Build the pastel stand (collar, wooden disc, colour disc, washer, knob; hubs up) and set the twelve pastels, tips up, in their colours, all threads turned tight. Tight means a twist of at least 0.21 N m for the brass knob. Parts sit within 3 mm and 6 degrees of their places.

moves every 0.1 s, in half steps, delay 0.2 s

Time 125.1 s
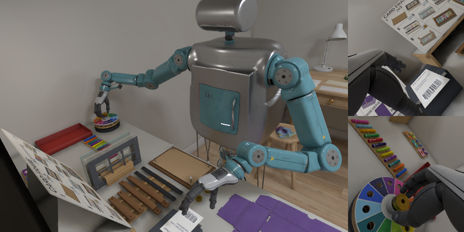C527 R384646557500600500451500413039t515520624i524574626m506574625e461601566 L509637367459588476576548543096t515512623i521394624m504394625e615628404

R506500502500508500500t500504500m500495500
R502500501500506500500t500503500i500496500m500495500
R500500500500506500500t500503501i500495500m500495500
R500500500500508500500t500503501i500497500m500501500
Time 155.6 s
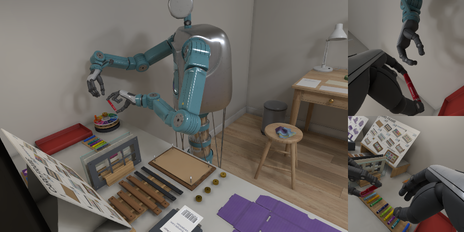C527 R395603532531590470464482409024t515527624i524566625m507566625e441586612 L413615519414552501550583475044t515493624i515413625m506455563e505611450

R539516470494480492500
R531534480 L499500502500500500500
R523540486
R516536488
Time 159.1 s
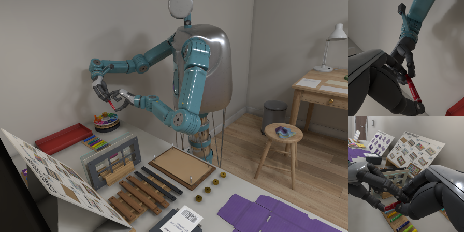C527 R405609523544585471482477404003t515535624i524554625m506553625e442586602 L412614520412547505544585471047t515495624i515411625m506455563e505610449

R460520534505538516500e504536575 L509524465503464471500m500502507
R462522547508552521500 L495542456504452459500m500502507
R463522551509560524500e526554594 L489554448506444452500m500500506
R463520551511564526500e530546578 L486560443510440449500m500499505
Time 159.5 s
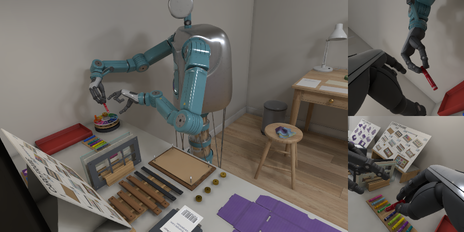C527 R396613528531589467466478409003t515535624i524554625m506553625e441586608 L417616514420559492560578482053t515500625i515406625m506457568e507611449

R463520551515566526500t499510497m499494497 L485562441512440449500t500501500
R462520549516566524500t499511496i499496498 L483562438517440451500e458518562
R461522546516564522500m499493496 L480562435523440453500
R462522541517558518500 L480560435526440456500
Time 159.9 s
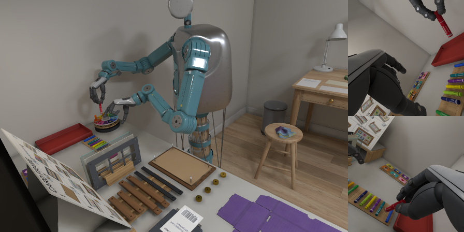C527 R388618539499595469432477430003t515535624i524554625m506553625e447595625 L415630502455584470584551517054t515500624i515406625m506456574e502618461

R468524536518550516500m500493497 L482560438527444460500
R477534526513536512500 L486558443527450466500
R485546516508524507500 L488554450523458474500
R491546508t498509497i499497499m500494497 L492552464517468480500
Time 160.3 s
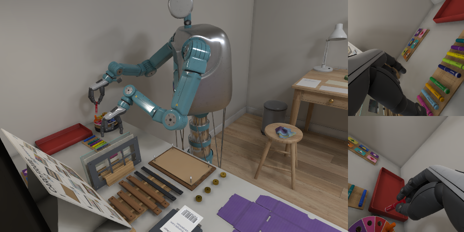C527 R380623548477596485413473458002t515536624i524554625m506552625e450600625 L412643489495597477579518559055t515501624i515406625m506456574e493619472

R497540501502504501500t498507498i499498499m500495497 L494548477510478486500
R500524500 L497530489
hold
hold
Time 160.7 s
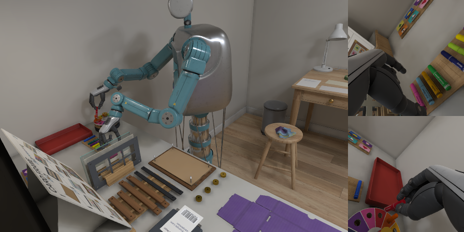C527 R378632549475596489411472464003t515535624i523554625m506553625e453604623 L412654483513599489566500575055t515501624i515406625m506456574e489619477

L500500500500500500500
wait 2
R501518498503502503500 L500510500
R501534498506502506500 L500522500
R501534498 L500528500
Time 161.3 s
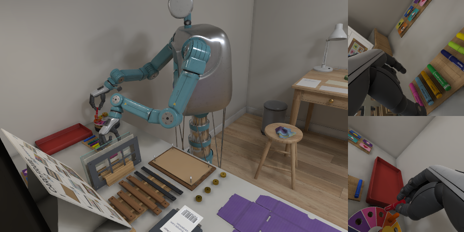C527 R378632549475596489411472464003t515535624i523554625m506553625e453604623 L412654482513599489566500575055t515501624i515406625m506456574e488619478

R499520502 L498524499
R501512503502500501500 L497522501
R503506503503500499500 L500520500500502500500
R495504496506500487500 L500518500
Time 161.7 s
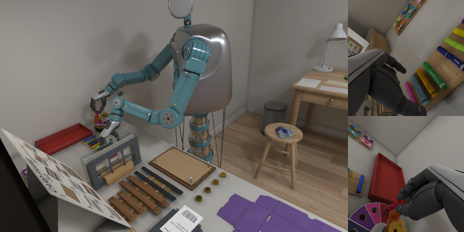C527 R378638549472596492411471464003t515535624i523554625m506553625e455606622 L411659482513599489566500575055t515501624i515406625m506456574e489620478

R483500493510500476500 L500514500e502500494
R476500489514500467500 L500512500
R476502490514500467500 L499510497
R485500493509500478500 L500506500
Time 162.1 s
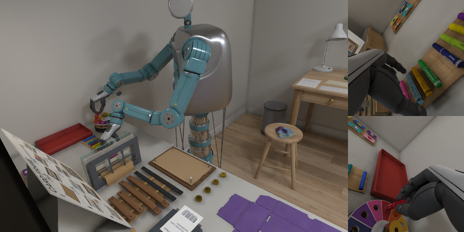C527 R377639549480598496409480463003t515535624i523554625m506553625e452603618 L411663483513599489566500575055t515501624i515406625m506456574e490620478

hold
hold
hold
hold
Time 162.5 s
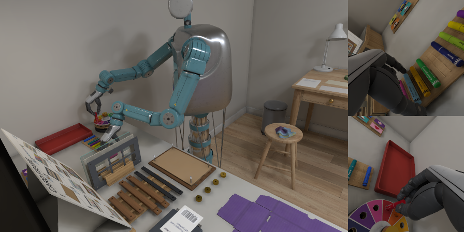C527 R374639548497600503408498462003t515535624i523554625m506553625e447596611 L411664482513599489566500575055t515501624i515406625m506456574e490620478

R500506500t497508498i500498500m499493497 Lt500495500i500505500
R500514500501500498500
R500522500 Li500505500
R501524498 Lt500496500i500505500
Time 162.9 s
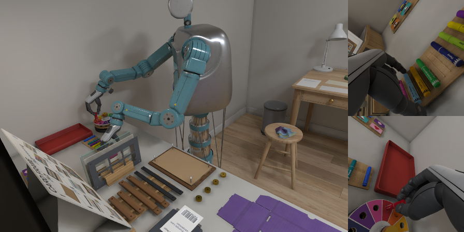C527 R374640548496600503408498462003t514535624i523554625m506553625e447596611 L411664482513599489566500575053t515500625i515407625m506456574e490620478

R498522499499500497500 Lt500496500i500505500
R496520499495500496500 Lt500496500i500505500
R496516499 Li500503500
R498514499 Lt500492500i500508500m500500497
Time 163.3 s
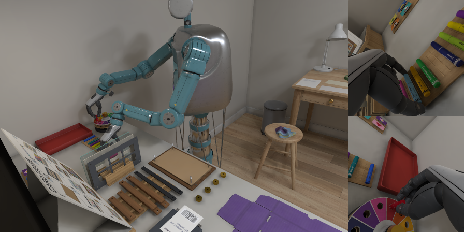C527 R374644548498600503408499462003t513535624i524554625m506552625e448597609 L411664482513599489566500575046t515495624i515413625m506456574e490620478

Lt500488500i500512500
Lm500500497
Lt501487500i501513500m500500497
Lm500500497
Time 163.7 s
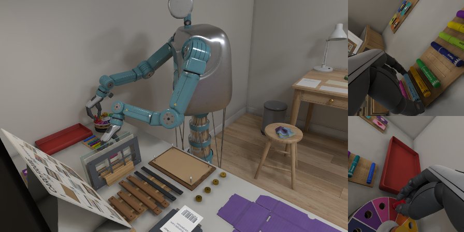C527 R374647547499600501408499462003t513535624i524554625m506552625e448597609 L411664482513599489566500575044t515494624i515414625m506456572e490620478

Lm500500497
Rt500504499i500499500m500497499 L500490500m500500497
R500498500t500501500i500499500m500499500 L500468500
R500490500t500499500i500501500m500501500 L501448511496508507500m500500497
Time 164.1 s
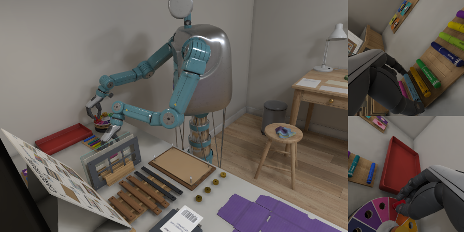C527 R374647547499600501408499462003t513535624i524554625m506552625e448597609 L411664482513599489566500575044t515494624i515414626m506456568e490620478

R500482500t500498500i500502500m500502500 L504436528486524517500
R500470500t500498500i500503500m500502500 L509432547477540526500
R502460501t500497500i500503500m500503500 L511430558470552535500m500499498
R508448496496494499500t501493500i500509500m500511500 L513430567469558539500e537498455
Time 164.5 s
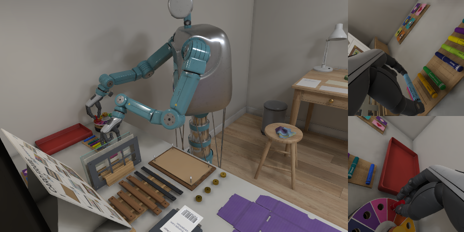C527 R374644548499600501408499462007t513533625i524555625m506554626e448597609 L411653486503598482574510566044t515494624i515414626m506456565e491620476

R519436487489480496500i500510500m500511500 L515430567472560542500e535492448
R530426478481462494500t501497500 L513428565476560545500e534486445
R542420471473448492500 L514430563479560548500e535482442
R550416465469440491500 L512432562485558548500e531476440
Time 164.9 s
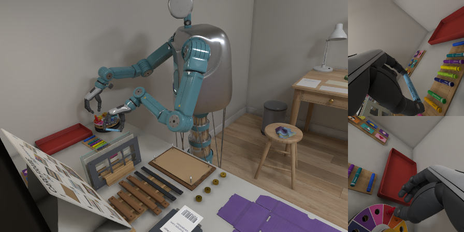C527 R377633546500600496412498453022t514527625i524564625m506564626e446595612 L413637499465588469586544527045t515494624i515414626m506455563e498620468

R554416462468436488500 L511434558492556548500e527472441
R550416459469436484500 L507440550494554546500e521470446
R548418460470438480500 L504450543496548541500e514472456
R545426462475442480500 L498464535496538532500e505478470
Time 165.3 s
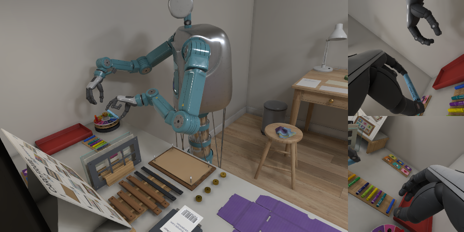C527 R387615538513597477438490422024t514527625i524566625m506566626e444592617 L414622512427566484568572489045t515494624i515414626m506455563e505615456

R543436463479448481500 L489476528497530524500
R542458467483458482500 L488488519499520516500
R541486469485468487500 L493494508500510508500
R537516474492480493500 L497498501
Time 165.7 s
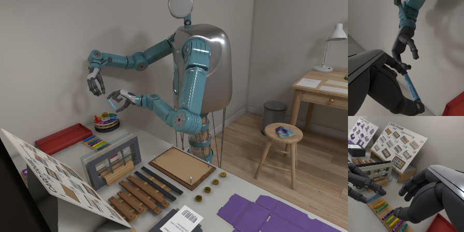C527 R398600529536589471472481406024t514527625i524566625m506566626e440583608 L413614520413549503546584472045t515494624i515414626m506455563e506611449

R531534480497492497500
R523540486
R516536488
R511524493
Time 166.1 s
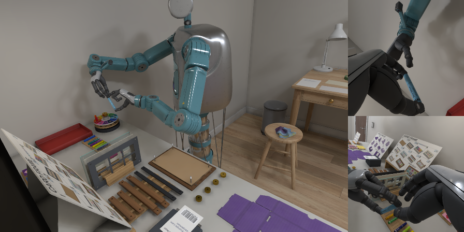C527 R405603524544585471482477404024t514527625i524566625m506566626e441583602 L412614520412547505544585471045t515494624i515414626m506455563e505610449

R506510495
hold
hold
Rt501507499i500495500m501494499
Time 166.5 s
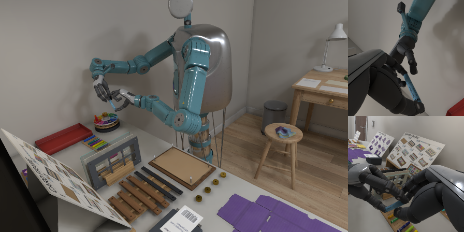C527 R407608523544585471482477404024t514527625i524566625m506566626e443587602 L412614520412547505544585471045t515494624i515414626m506455563e505610449

hold
Ri500495500m500494500
Rt500504500i500495500m500495500
Ri500495500m500495500
Rt500503501i500495500m500495500
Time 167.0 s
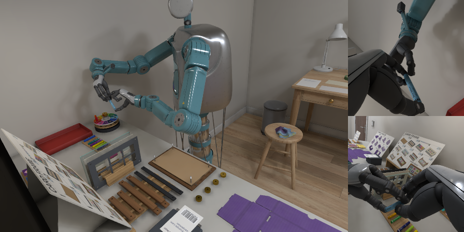C527 R407608523544585471482477404012t515533624i524561625m507560625e443587602 L412614520412547505544585471045t515494624i515414626m506455563e505610449

Rt500504500i500494500m500495500
Rt500499500i500494500m500499500
Rt500502499i499497499m500498499
Rt500507498m499497498 Lt500487499
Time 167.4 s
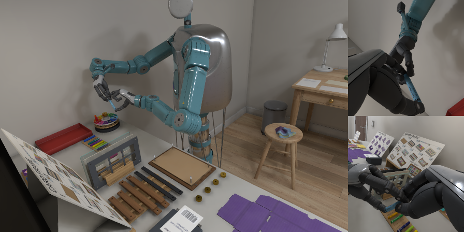C527 R407608523544585471482477404005t515535625i524555626m507555626e443587602 L412614520412547505544585471045t515494624i515414626m506455563e505610449

Rt501513496i499498498m499495497
Rt501511497m500495498
Rt501509497
Ri499496499
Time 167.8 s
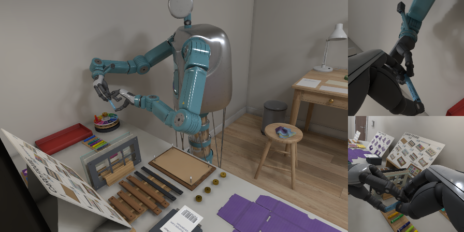C527 R407608523544585471482477404003t515537624i524555625m506555625e443587602 L412614520412547505544585471044t515494624i515414626m506455563e505610449

hold
R500500500
hold
Lt500491500i501510499
R497502501 L498502499t500497500i500503500
R496502501 L496502501t500501500i500499500
R492504500 Lt500501500i500499500
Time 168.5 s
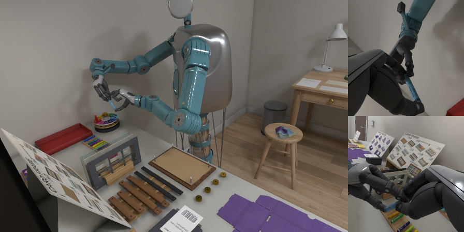C527 R407608523544585471482477404003t516537624i524555625m507555625e443587602 L412614520412547505544585471045t515494624i515414625m506455563e505610449

R489506501e491484501 L503498499t500502500i500498500
R480512504e489476503 L520490498t500502500i500498500
R469518511501506503500e486478506 L535486500501502498500t500506500i500494500m500500502
R475520528503518509500 L532506504504512487500t500505500m500501505
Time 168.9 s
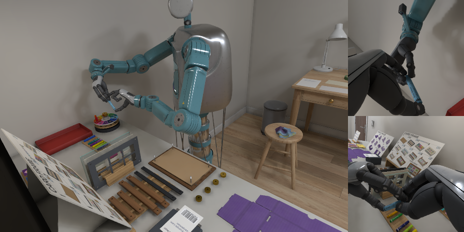C527 R405609523544585471482477404003t516537624i524555626m507555626e442586602 L412614520412547505544585471048t515496624i515412625m506455563e505610449

R488520546505530516500 L520528508506520475500t500503500m500500506
R500520561506538521500 L513544512508526469500m500500506
R505520571507546525500 L508552515507530464500m500500506
R509522578508552528500t500510497i498495498m499494497 L504558514507532463500m500501505
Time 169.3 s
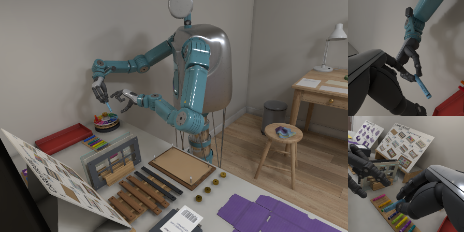C527 R400613530532589468469478407003t516537624i524555626m507555626e442588611 L418617522419557515551580469055t515501624i515406625m506456568e508607444

R513522586512556529500t500511497 L502552513507530464500
R513524588516558528500i498494498 L501542511505524470500
R511524581517556526500 L500524506501514482500
R508526569516550522500i499494498 L502510501500506494500
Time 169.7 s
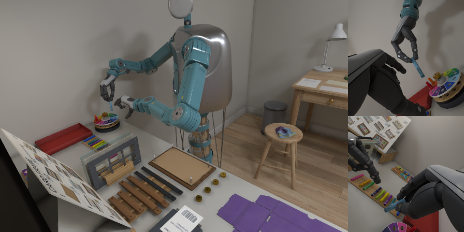C527 R401618547501595469441476423003t515537624i524555625m507554625e452599635 L420628525441574533562568460055t515501624i515406625m506457574e504600439

R505534552512538516500
R502544534507524511500 L500500500
R499548516505512506500t500509497i499495498
R499542504t500508497i499496498m500496498
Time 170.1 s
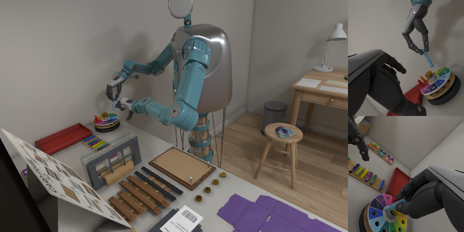C527 R402625561479596482423473443002t515537624i524555626m506554625e463605645 L421631526446576536563565457055t515501624i515406625m506457574e501598438

R500526500
Rt500508498
hold
hold
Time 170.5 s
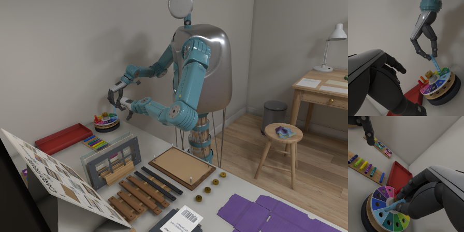C527 R402632562477596484421472445003t515537624i524555625m507555625e467609645 L421631526446576536563565457055t515501624i515406625m506457574e501598438

R501516498503500505500
R503532499503502509500
R503530499
R502520501
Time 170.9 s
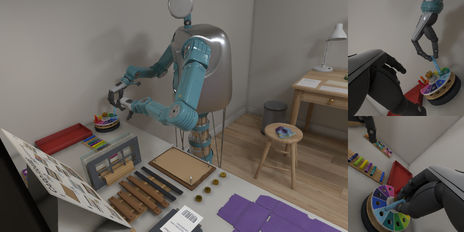C527 R402634562475596485422471445003t515537625i524555625m507555625e468609645 L421631526446576536563565457055t515501624i515406625m506457574e501598438

R501510503
R503506503503500499500
R494502498509500490500
R486500490515500478500
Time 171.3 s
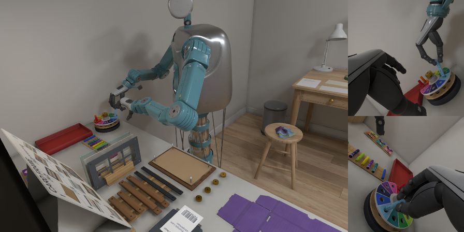C527 R402638562473595486422470445003t515537625i524555625m507555625e470611645 L421631526446576536563565457055t515501624i515406625m506457574e501598438

R479500485520500470500
R480500483521500471500
R486500490515500479500
hold
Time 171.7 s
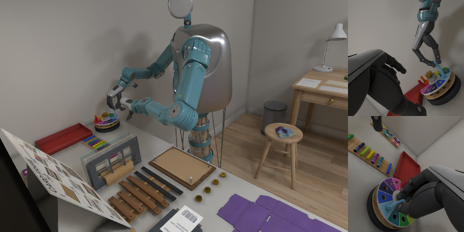C527 R400639561489599497419489443003t515537625i524555625m507555625e463608640 L420631526446576536563565457055t515501624i515406625m506457574e501598438

hold
hold
hold
R500506500
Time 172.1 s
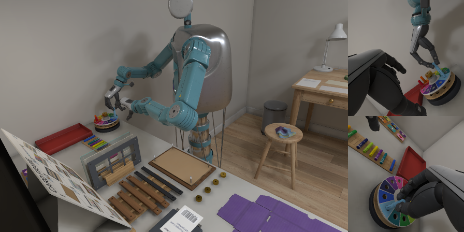C527 R399639560495600501418497442003t515536625i524555625m507555625e458606635 L421631526446576536563565457055t515501624i515406625m506457574e501598438

R500514500
R500522500503500499500
R501524498
R499522497504500501500
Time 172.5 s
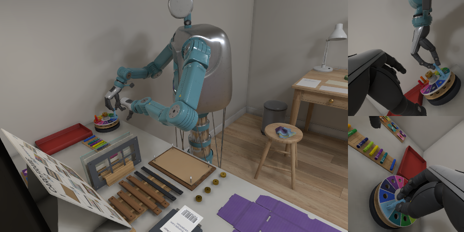C527 R399640560495600501418497442003t515537625i524555625m507555625e458606635 L421631526446576536563565457055t515501624i515406625m506457574e501598438

R497520497506500502500
R496516499
R498514499
hold
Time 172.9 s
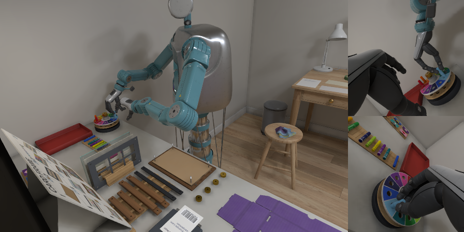C527 R399645560495600505418499442003t515537625i524555625m507555625e459607633 L421631526446576536563565457055t515501624i515406625m506457574e501598438

hold
Ri499497499
hold
hold
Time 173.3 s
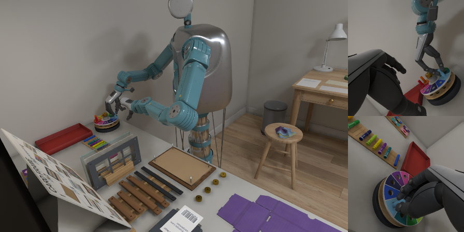C527 R399646560495600505418499442003t515537625i524555625m507555625e459608633 L421631526446576536563565457055t515501624i515406625m506457574e501598438

R500498500t500504499i500498500m500498499
R500492500t500499500i500499500m500499500
R498484499i500501500m500501500
R498476499t500498500m500502500
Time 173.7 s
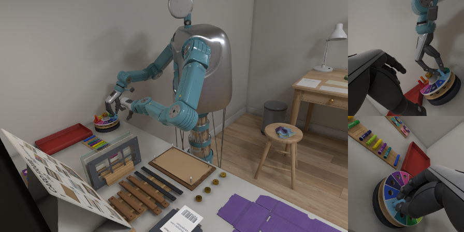C527 R399646560495600505418499442004t515536625i524555626m507555625e459608633 L421631526446576536563565457055t515501624i515406625m506457574e501598438

R500460500t500498500i500503500m500503500
R498446506497500501500t500497500i500503500m500503500
R482440526492500506500t500493500i500509500m500509500
R467446546485500508500i500509500m500509500
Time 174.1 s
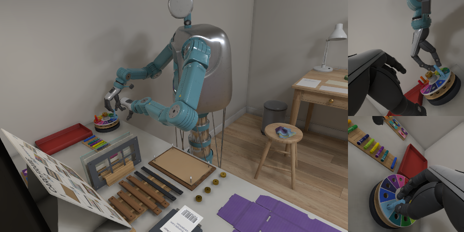C527 R399640560495600505418498442009t515534625i524557625m507558626e458606633 L421631526446576536563565457055t515501624i515406625m506457574e501598438

R463456551481500509500
R469468545483498507500
R482482526
R493494510497500503500
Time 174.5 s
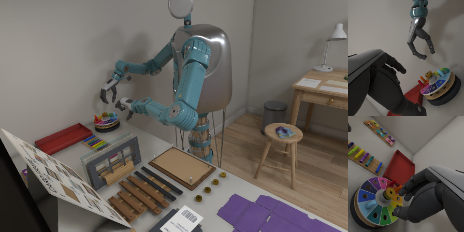C527 R392629568489599494419488443024t515527625i524566625m507566626e458603641 L421631526446576536563565457055t515501624i515406625m506457574e501598438

hold
hold
hold
hold
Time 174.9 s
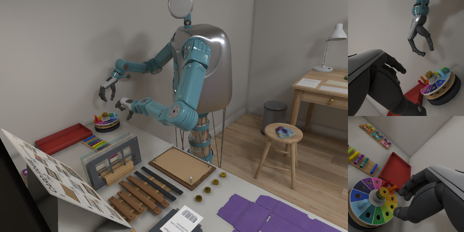C527 R391628570487599491419485443024t515527625i524567625m507567626e459602644 L421631526446576536563565457055t515501624i515406625m506457574e501598438

hold
hold
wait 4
R495500494504510493500 L483508495502486492500
R493500489506520487500 L465514491503470482500e469508518
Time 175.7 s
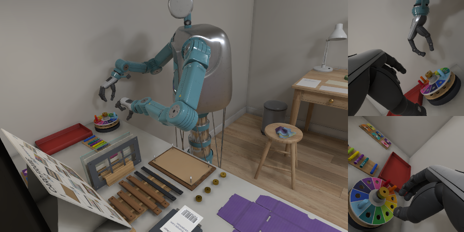C527 R391628570487599491419485443024t515527625i524567625m507567626e459602644 L421631526446576536563565457055t515501624i515406625m506457574e501598438

R491498487509524486500 L446520485506454473500e455514532
R491500489508522488500 L433524481508444469500e446524546
R493498489505520489500 L427528480511438466500e441530561
R494500492505516491500 L423530478513434464500e438530573
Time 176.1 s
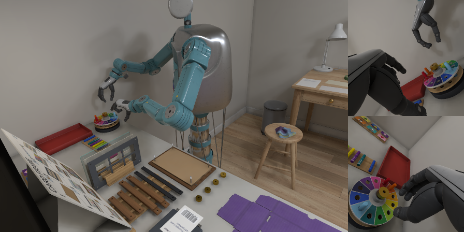C527 R390628569494600496413493452024t515527625i524567625m507567626e456602639 L414633524449581528577558472055t515501624i515406625m506457574e496600442

R495500494504510495500 L420532475516432463500
L418532475519432466500
R500500500 L420530473522434469500
L426530475525436474500
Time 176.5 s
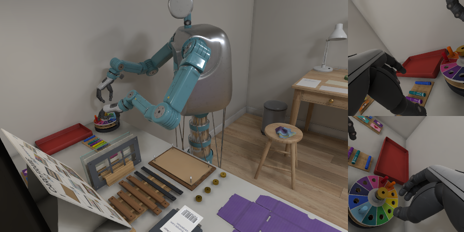C527 R389628567500600500407500462024t515527625i524567625m507567626e453601633 L398640519462591515592536517055t515501624i515406625m506457574e484606457

L434532476524444478500e450492575
L444536478520452483500e457486564
L457536483516464488500
L473538492511474493500
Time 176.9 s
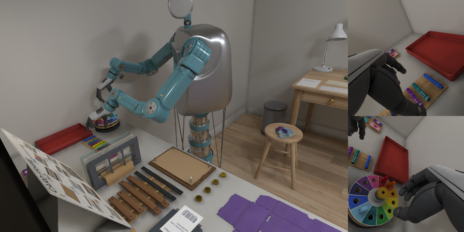C527 R389628567500600500407500462024t515527625i524567625m507567626e453601633 L384647514475595517580511560055t515501624i515406625m506457574e473607474

L487526496505486497500
hold
L499500497500500500500
hold
